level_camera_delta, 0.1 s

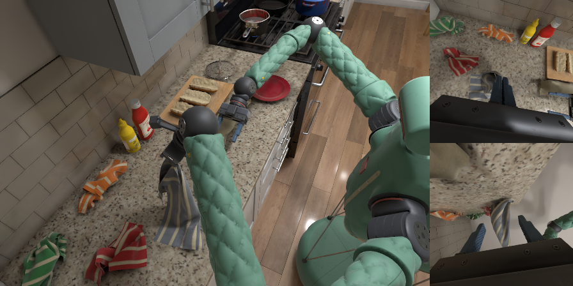R -28 793 699, -42 42 -80, 88 -1 -47, 71. L -178 612 478, -51 82 26, 47 1 88, 2. Base. Camera 1366, -6 76 64, 100 8 0

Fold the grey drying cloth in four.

R499475500 L500475500500499500499 B500500500
